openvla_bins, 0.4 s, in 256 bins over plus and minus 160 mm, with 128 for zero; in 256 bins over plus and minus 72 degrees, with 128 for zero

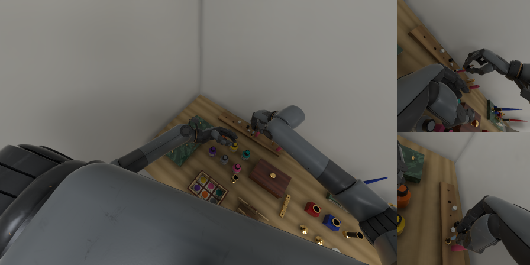R 275 -22 742, 5 55 84, -28 -80 54, 2, tips 17 37 123, 24 55 125, 6 56 124, -14 43 57. L 143 35 655, 87 44 -25, -43 41 -80, 32, tips 17 -22 124, 26 -71 125, 6 -71 124, -13 -40 67. Base. Head 20 60. Camera 728, 0 -50 -87

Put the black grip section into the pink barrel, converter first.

127 122 124 128 128 128 0 128 128 128 128 128 128 128 128 128 128 128 128 128 128 128 128 128 128 85 128 128 128 128 128 128 128 128 128 128 128 128 128 128 128 128 128
